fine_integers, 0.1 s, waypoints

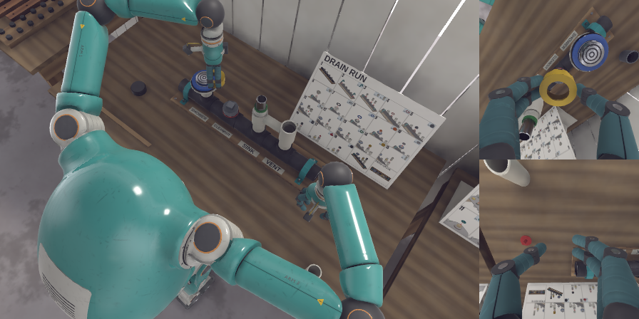R 363 -359 164, 1 1 -100, -4 100 1, 40, tips 0 -29 145, 12 28 147, -12 28 147. L 494 115 268, -1 0 -100, 78 63 0, 46, tips 0 31 145, 12 -31 146, -12 -33 146. Base. Camera -20 -382 1101, 36 28 -89, 62 -78 1
36299,-35919,16358,-621,31316,83,3966,0,-2862,14543,1151,2812,14656,-1151,2817,14692,49423,11518,26819,-13492,-28308,15,4611,0,3146,14493,1151,-3091,14621,-1151,-3259,14647,0,0,0

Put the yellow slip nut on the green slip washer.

36362,-35860,16433,-621,31314,102,4086,0,-2884,14531,1152,2786,14652,-1152,2861,14686,51493,6327,28841,-10362,-29691,93,3175,0,534,13583,1151,-1013,14037,-1151,-981,13975,58,-21,-4
